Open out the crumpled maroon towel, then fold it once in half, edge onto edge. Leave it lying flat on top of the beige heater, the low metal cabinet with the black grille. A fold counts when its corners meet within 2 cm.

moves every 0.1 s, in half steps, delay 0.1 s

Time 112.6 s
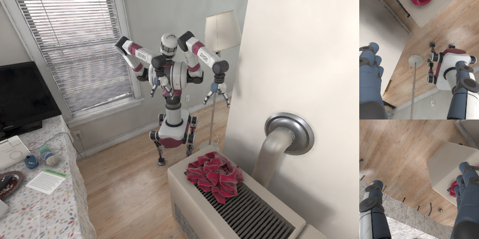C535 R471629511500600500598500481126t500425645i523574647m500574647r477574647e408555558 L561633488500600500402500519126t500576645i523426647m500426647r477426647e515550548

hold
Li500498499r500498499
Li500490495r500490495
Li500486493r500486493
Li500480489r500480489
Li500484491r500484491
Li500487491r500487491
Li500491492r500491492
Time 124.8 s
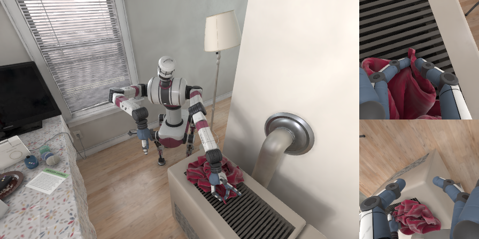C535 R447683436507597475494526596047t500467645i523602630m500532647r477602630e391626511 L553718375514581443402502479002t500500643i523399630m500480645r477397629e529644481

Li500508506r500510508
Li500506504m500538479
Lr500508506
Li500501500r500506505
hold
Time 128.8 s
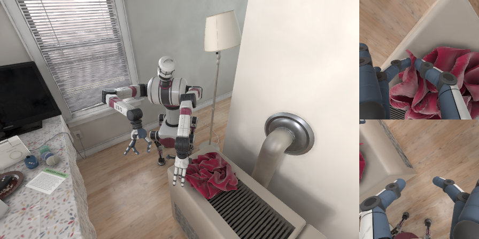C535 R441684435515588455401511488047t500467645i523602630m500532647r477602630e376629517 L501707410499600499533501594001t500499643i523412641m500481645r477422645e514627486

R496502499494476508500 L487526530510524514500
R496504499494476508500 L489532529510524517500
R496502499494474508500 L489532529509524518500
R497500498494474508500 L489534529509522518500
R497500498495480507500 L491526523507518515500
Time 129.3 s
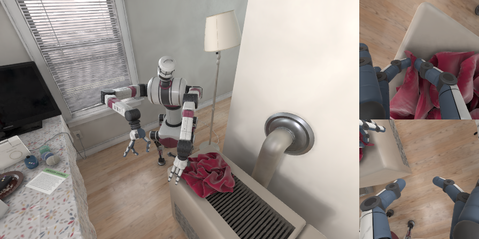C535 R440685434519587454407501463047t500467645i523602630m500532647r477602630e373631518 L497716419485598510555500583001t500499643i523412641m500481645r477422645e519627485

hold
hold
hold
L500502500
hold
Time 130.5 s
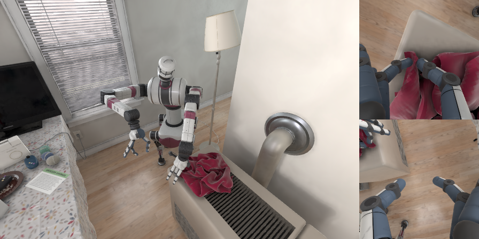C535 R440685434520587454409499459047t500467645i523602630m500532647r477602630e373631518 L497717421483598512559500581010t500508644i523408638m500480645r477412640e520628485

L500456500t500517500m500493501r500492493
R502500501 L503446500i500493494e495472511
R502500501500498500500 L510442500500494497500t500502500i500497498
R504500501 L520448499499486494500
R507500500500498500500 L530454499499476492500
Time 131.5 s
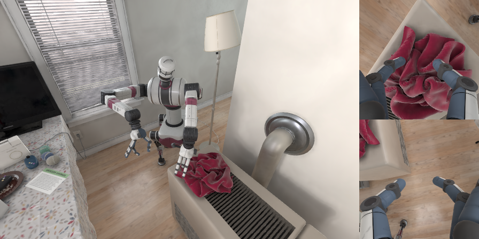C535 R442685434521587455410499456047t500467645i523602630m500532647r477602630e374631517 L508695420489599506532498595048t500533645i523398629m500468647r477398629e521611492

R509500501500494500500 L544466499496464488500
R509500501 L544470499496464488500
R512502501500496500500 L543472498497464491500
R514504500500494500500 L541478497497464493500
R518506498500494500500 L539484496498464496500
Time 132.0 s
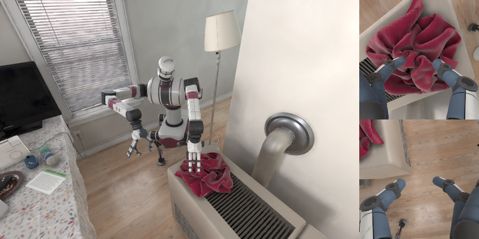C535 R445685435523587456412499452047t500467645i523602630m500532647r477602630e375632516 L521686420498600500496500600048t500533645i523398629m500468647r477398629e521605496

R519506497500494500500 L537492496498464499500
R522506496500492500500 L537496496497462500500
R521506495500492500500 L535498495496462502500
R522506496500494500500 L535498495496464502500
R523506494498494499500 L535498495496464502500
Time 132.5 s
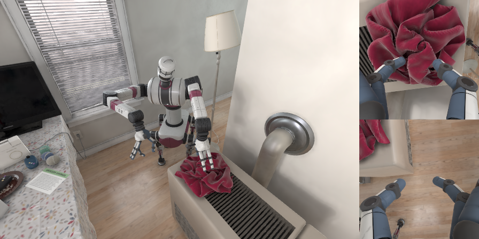C535 R450687434526587458416499446047t500467645i523602630m500532647r477602630e379633514 L530684419498600497462502593048t500533645i523398629m500468647r477398629e523604496

R523506494498494499500 L535498495497462500500
R522508496500492500500 L532498496497462500500
R522508496500492500500 L532498496496462502500
R522508496501494498500 L535498495496462502500
R522506496500494500500 L535496495496464502500
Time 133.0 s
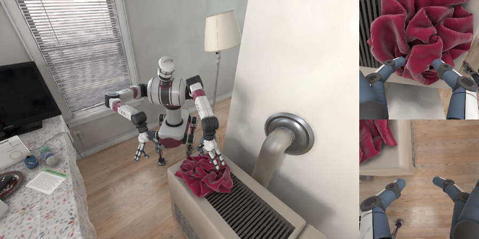C535 R456688433529587459419499441047t500467645i523602630m500532647r477602630e382635512 L538684417498600494436504576048t500533645i523398629m500468647r477398629e525603496

R522506496500492500500 L535498495497464500500
R522506493500492500500 L533498494496462502500
R523508494500492500500 L533498494496462502500
R522508496500494500500 L535498495496464502500
R522508496500494500500 L534498497497464500500
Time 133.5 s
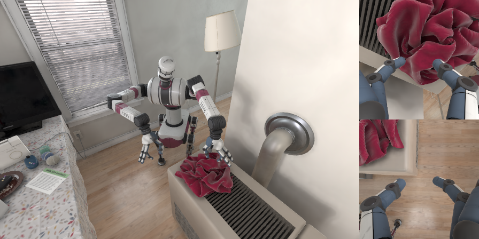C535 R462690431532587462423500436047t500467645i523602630m500532647r477602630e387637510 L547683416499599490413504550048t500533645i523398629m500468647r477398629e527604496

R522508496500494500500 L534498497497462500500
R522508496500492500500 L533500494496462502500
R523506494498492499500 L532500496496462502500
R522506493499494502500 L528502495496464502500
R522510496498496503500 L523504494498464503500
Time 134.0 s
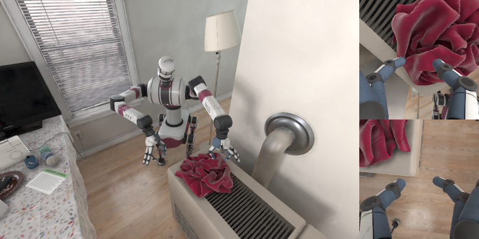C535 R468692430534587464427500431047t500467645i523602630m500532647r477602630e392639508 L557683415501599487402503518048t500533645i523398629m500468647r477398629e529605495

R523510494495496507500 L520508492497464505500
R523510494495496507500 L517510493497462505500
R523508494497496508500 L516512494497462505500
R522510496497496508500 L515512493497462505500
R525510496496496509500 L516512494497464505500e494516491
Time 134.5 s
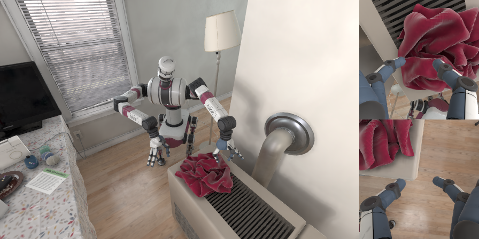C535 R474694429531587463430494429047t500467645i523602630m500532647r477602630e399639506 L562684413502599485401499483048t500533645i523398629m500468647r477398629e530608493

R523510494494496508500 L515512493497464505500
R523510494495496507500 L515510493497464505500
R523512494495498507500 L515512493498462506500
R523510494497498508500 L516512491498462506500
R522508496497496508500 L516512494497462505500
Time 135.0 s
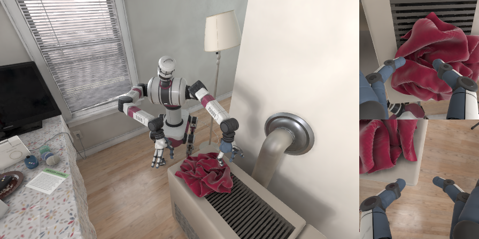C535 R480697428526588460433487427047t500467645i523602630m500532647r477602630e407640504 L566687411502599483413494451048t500533645i523398629m500468647r477398629e530612490

R522510496495496507500 L516512494497464505500
R523510494494496508500 L515512493495464507500
R526510494496496509500 L516514491497464505500
R523510494497496508500 L515512493497462505500
R521510495495498507500 L512510494497466505500
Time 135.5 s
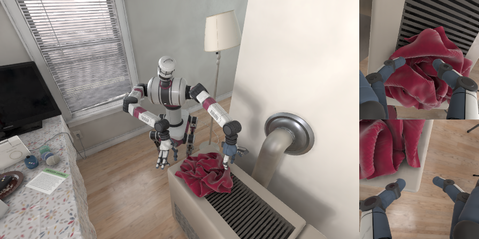C535 R486700426521588458437479425047t500467645i523602630m500532647r477602630e415640504 L570691409503598481435488425048t500533645i523398629m500468647r477398629e531615489

R514506498497498505500 L508506496498478503500
hold
hold
hold
hold
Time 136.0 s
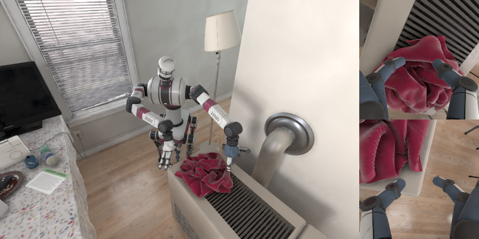C535 R489701426519588457439476424047t500467645i523602630m500532647r477602630e420641504 L572692408504598480448485416048t500533645i523398629m500468647r477398629e532617488

R497504498501498496500t500505500m500495500 L504508501502486504500t500496499m500506499
R496508495500494490500 L509514501504472508500t500486496i500504503m500521494r500502502
R495512494501492488500t500505500m500495500 L513518502503466509500t500494499i500500501m500508498r500500501
R495512494501492488500t500505500m500495500 L513518502503464509500t500484496i500504503m500521493r500502502
R495508497502494487500t500504499m500494499 L512516501503464509500t500504502i500498498m500491503r500499499
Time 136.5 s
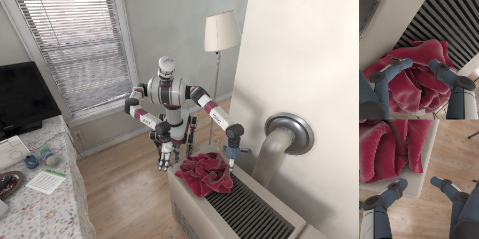C535 R488703424527587458441480421037t500471645i523602630m500526647r477602630e415644503 L574695409502599483470485406025t500524643i523399630m500482644r477398630e534621486

R496510495502494487500t500514496i500498502m500479493r500498502 L512518501505464511500
R495512494501492488500t500504499i500500499m500494498r500500499 L513518502505464511500i500497498
R496510495501492488500t500499501m500504502 L513518502503464509500
R493508495501492488500i500502498r500502498 L512516501503466509500
R495510494501492488500i500504496m500507502r500504496 L512518501505466511500t500501500
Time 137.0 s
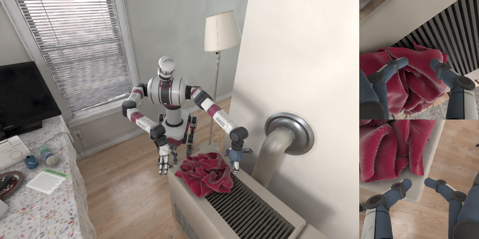C535 R488705423538584461445487418024t500477644i523599632m500519645r477599632e411648503 L577700409499599487500487401038t500529645i523397629m500473647r477397629e538625485

R497512493499492487500i500504496r500504496 L512522501506466509500
R499514492501494488500m500501500 L510522500504466508500
R503516492501496491500i500504496r500504496 L507526500503476507500
R509520491i500504496r500504496 L504532501500488503500
R512524489 L503540500
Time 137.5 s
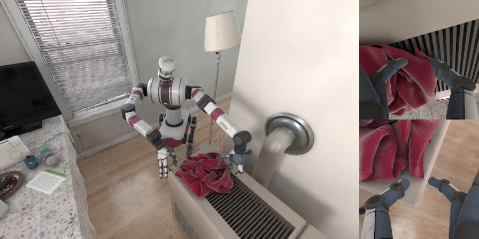C535 R488709422548580464448493415032t500474645i523599632m500524647r477599632e409655503 L579706409495599490527491404039t500529645i523397629m500473647r477397629e543631483

R514526488 L500542500
R518528488 L501542498499500502500
R515526489 L498540499
R514522490i500504496r500504496 L495530497500500500500
R510518492 L492522494
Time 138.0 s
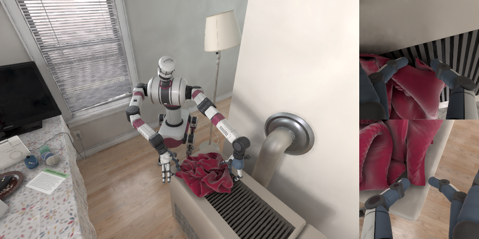C535 R491716419548580464448493415032t500474645i523599632m500524647r477599632e416660503 L579716409494599489528491404039t500529645i523397629m500473647r477397629e544637482

R507514493 L490514490
R506512495i500504496 L486510488
R507514493r500504496 L488512486
R506514495 L488512486m500498501
R506514495i500504496 L491512489
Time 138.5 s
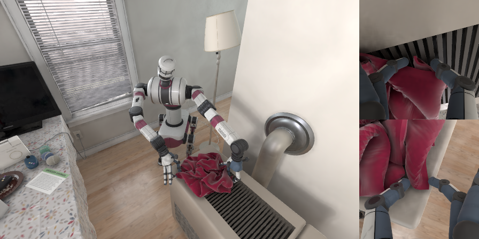C535 R493718417548580464448493415031t500475644i523598633m500524647r477599633e421662504 L576718407495599490528492404038t500529645i523397629m500474645r477397629e544641481

R503514495r500504496 Lm500496502
R501514496499500502500 Lr500500501
Ri500504496 Lm500495503
Rt500497502r500504496
R503512492t500502501m500495500 L496510492t500495500m500502502
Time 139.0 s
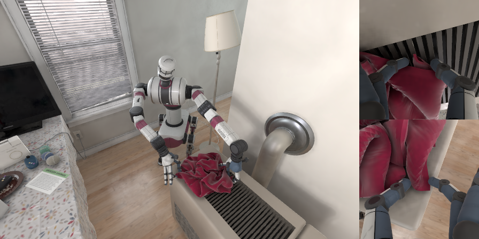C535 R494718417549580464448494415030t500476644i523598633m500524647r477598633e422663504 L576718407495599490528492404037t500529645i523397629m500474645r477397629e545642481

R507512490t500503501 L491510484
R508512489m500495500 L487510481t500495500m500503501
R508510489t500503501m500495500 L490510483t500495500m500503501
Rt500503501m500495500 L494508488t500495500m500503501
Rm500495500 L497504493t500495500m500502501
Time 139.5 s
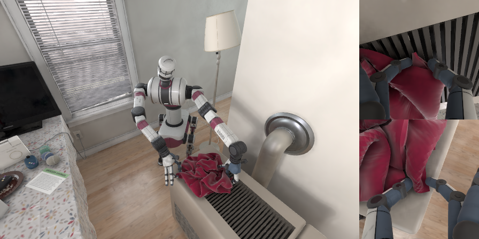C535 R495718416549580465449494414020t500480644i523598633m500518647r477598633e426663504 L574718404495599490528492404025t500524645i523397629m500481645r477397628e546645481

R499510494t500502501m500495500 Lt500495500m500503501
Rt500503501m500495500 Lt500494500m500498501
Rm500495500 Lt500494500
Rt500504501m500494500 Lt500494500
Rt500504501m500494500 Lt500494500
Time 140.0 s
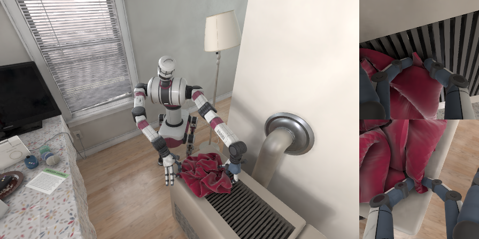C535 R496718416549580464449493415010t500483645i523598633m500511647r477598633e426663504 L573718404495599489528491404019t500517645i523397629m500481646r477397628e546645481

Rt500505500m500494499 Lt500494500
Rt500505500m500494500 Lt500494500
Rt500506499m500493499 Lt500494499
Rm500493499 Lt500494499
Rt500504500m500497499 Lt500494499
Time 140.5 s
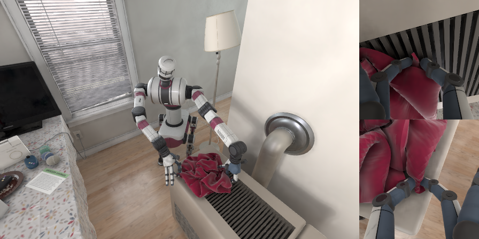C535 R496718416549580464449493415004t500485646i523598633m500507648r477598633e426663504 L573718404495599489528491404012t500510645i523397629m500480646r477397628e546645481

Rt500513495i500503497m500480490r500503497 Lt500495500
R498512496t500524488i500501500m500465477r500501500 Lt500495500
Rt500532480i500497502m500455463r500497502 Lt500495500
Rt500531481i500495504m500456464r500495504 Lt500498499m500502499
Ri500494505r500494505 Lt500488494i500502502m500520493r500504503
Ri500493505r500493505 Lt500477486i500505504m500535482r500506505
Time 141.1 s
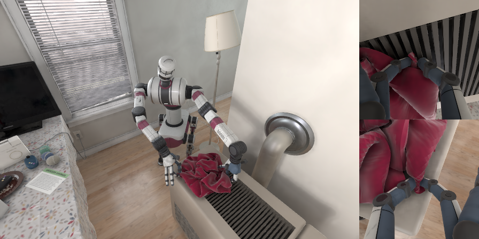C535 R496718416549580464448493415001t500487645i523595635m500506647r477595635e426663504 L573718403495599489528491404010t500506646i523397629m500479647r477397628e546645481

R497508498m500456465 L501504498t500471480i500508506m500544473r500506505
R493502500 L506498495500504497500i500507506r500506505
R489492505i500496502r500496502 L511490495496508495500t500477483i500506505r500506505
R488480511i500496502r500496502 L517480497496510492500t500478484i500507505r500506505
R489468516500500503500t500527485i500495503m500460471r500495503 L522470496494514488500r500506505
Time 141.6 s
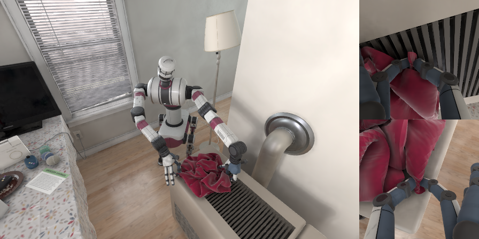C535 R495717416548580464448493415001t500487645i523588640m500506647r477588640e424662504 L573718404495599490525491404000t500498641i523405635m500481646r477401632e545644481

R485462521t500521489i500493503m500467479r500493503 L521468498495520487500t500483488i500504503m500538478r500507505
R480456522503498502500t500516493i500494503m500475486r500494503 L515462496495524487500i500505503r500507505e482474502
R480452525 L512458494495526487500t500482488i500505503m500539477r500507504
R483450527502498504500i500496501r500496501 L509456491494528488500t500481487i500502501m500540476r500507504
R484450530t500516493i500497501m500476486r500497501 L503454492494532488500i500502501
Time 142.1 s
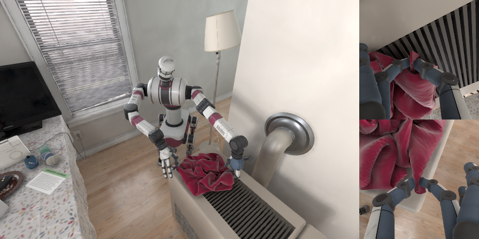C535 R491706421547581465449492415001t500486645i523580644m500505647r477580644e412654503 L578708402503599485506484401000t500499641i523414641m500482646r477411640e542637482

R485448531500496503500 L498452489494534488500t500480486i500502501m500541475r500506503
R483450532502496504500 L495450487494536488500m500541474r500505503
R484450530502496504500 L495450487495536489500t500479486i500503501m500542474r500505502
R484448533502496504500i500501500r500501500 L495448487495536489500t500479485m500542473r500504502
R484448533502496504500 L493448485494536488500i500503501r500502501
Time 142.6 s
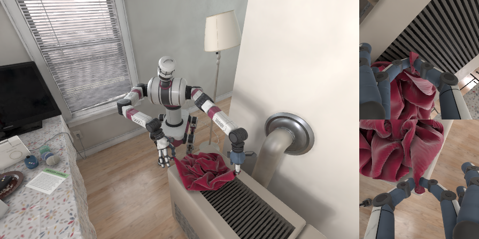C535 R486691430544583466451490413002t500486645i523577645m500505647r477577645e401642505 L578693399508597477471480406000t500499641i523417643m500482646r477420644e540627484

R485448531502496504500 L490448483492536490500i500504502r500502501
R485446531500496503500 L487446484491536489500i500504502
R487444532500496503500 L485446482489536488500
R488444535500496503500 L480442479489534485500
R489444534500496503500 L478442475489530485500
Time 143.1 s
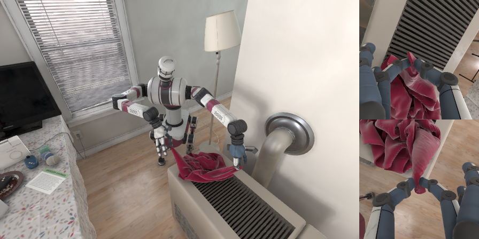C535 R482678438543584467454489412001t500486645i523578645m500505647r477578645e396634507 L575680395508594467443478421000t500499641i523422645m500483646r477422645e538620486

R492442533500496503500 L472440473486530485500
R493440534499496502500 L469438474483530483500
R494440537499496502500 L468436473481530482500
R492440536499496502500 L466434472483530483500e478480511
R494440533500496500500 L467436470481530485500
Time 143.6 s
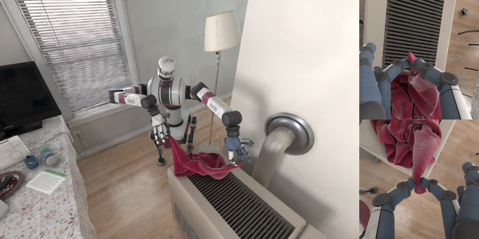C535 R480662447542585468457487410001t500486645i523578645m500505647r477578645e391625511 L568663388511587452420479443000t500499641i523422645m500483646r477422645e533613490

R494440533500494500500 L466436469480528483500
R493436534499494502500 L465434470480528483500
R493436531497494500500 L463434469478526482500
R497436529498492499500 L462436466478524482500
R496436527500492497500 L458436466475524483500
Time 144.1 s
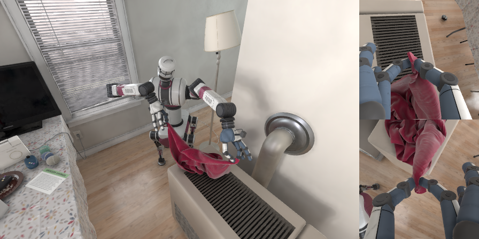C535 R478646456543584468461486409001t500486645i523578645m500505647r477578645e388617516 L559646379509576435406485469000t500499641i523422645m500483646r477422645e530608493

R496438524498492496500 L460438467474522484500
R496442519498492496500 L463444472476518486500
R497454515498492496500 L470454477479512488500
R499468509 L478468480486510492500
R498478506 L485480487491506496500
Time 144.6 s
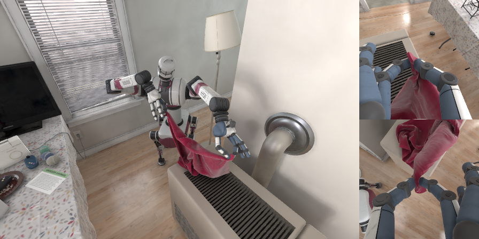C535 R478630462548583470468485407001t500486645i523578645m500505647r477578645e387612519 L549630371506560420401494488000t500499641i523422645m500483646r477422645e527605495

R500488503500498500500 L495492494494504498500
hold
hold
hold
hold
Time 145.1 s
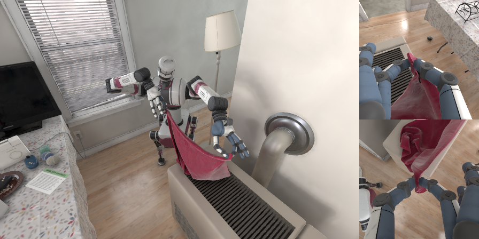C535 R477627463549582471469485406001t500486645i523578645m500505647r477578645e388611519 L547628369504556417400496492000t500499641i523422645m500483646r477422645e527605495

hold
L500500500
hold
hold
hold
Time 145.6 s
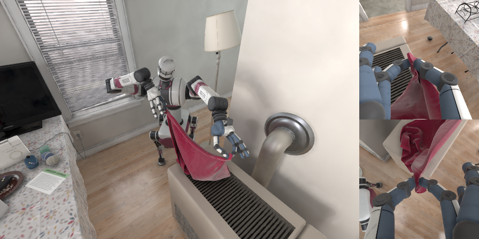C535 R477628463549582471469485406001t500486645i523578645m500505647r477578645e388611519 L547628369504556417400496492000t500499641i523422645m500483646r477422645e527605495

hold
hold
hold
hold
hold
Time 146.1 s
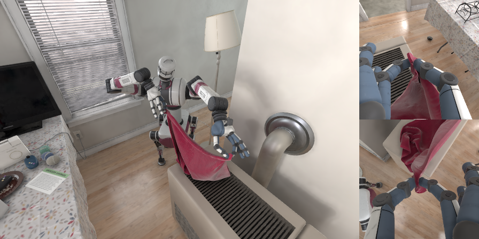C535 R477628463549582471469485406001t500486645i523578645m500505647r477578645e388611519 L547628369504556417400496492000t500499641i523422645m500483646r477422645e527605495

hold
hold
hold
hold
hold
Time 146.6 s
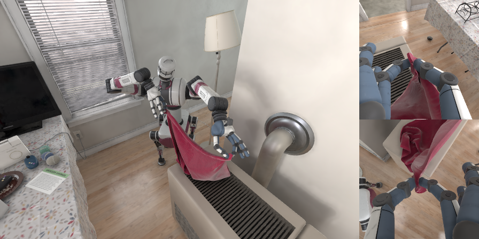C535 R477628463549582471469485406001t500486645i523578645m500505647r477578645e388611519 L547628369504556417400496492000t500499641i523422645m500483646r477422645e527605495

hold
hold
hold
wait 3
Le508496503
Re497496505 Le525488503
